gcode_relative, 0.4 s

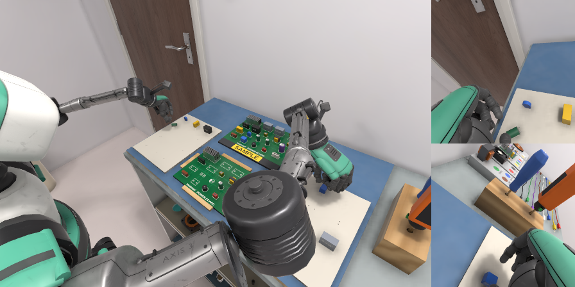R 667 -353 60, 0 0 -100, -1 -100 0, 21, tips 15 21 124, 15 71 125, 7 44 74, -10 40 66, -21 39 59. L 604 272 65, 17 -18 -97, -72 -70 1, 12, tips 17 -28 106, 18 -67 108, 6 -43 74, -10 -40 66, -21 -39 60. Base. Camera 216 -425 551, 51 57 -64, 69 -72 -10

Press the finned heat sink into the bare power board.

T1 G91 G1 X0.0 Y0.0 Z0.0 A0.0 B0.0 C0.0 S21.3
T2 G91 G1 X1.2 Y2.2 Z-11.6 A0.5 B-0.2 C-0.5 S12.3
